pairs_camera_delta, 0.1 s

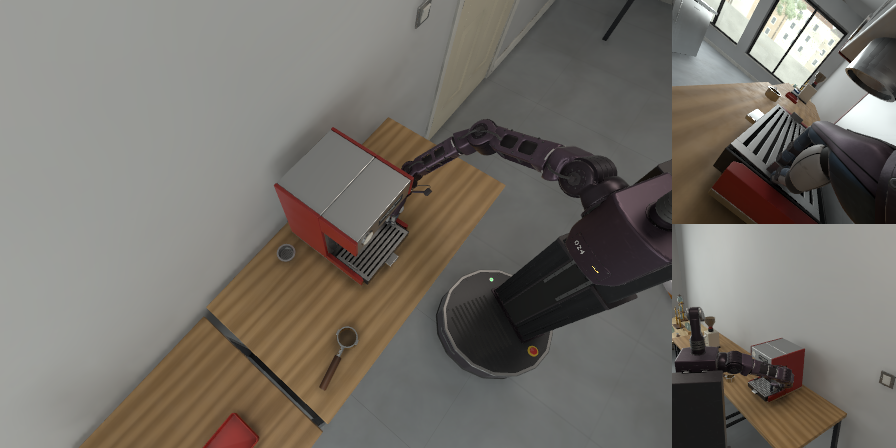R 207 -7 1369, -5 65 76, -62 58 -53, 0, tips 12 32 105, 18 43 106, 3 43 106, -11 43 103, -23 39 92. Base. Camera 2134, -6 -43 -90

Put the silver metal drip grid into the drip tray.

position x=-2 y=-2 z=+1 rotation rx=+0.3 ry=-0.9 rz=+0.4 thumb thumb_x=+6 thumb_y=+43 thumb_z=-30 index index_x=-3 index_y=-27 index_z=-16 middle middle_x=+2 middle_y=-17 middle_z=-11 ring ring_x=+1 ring_y=-8 ring_z=-4 | base forward=+0 left=+0 turn_left=+0.0
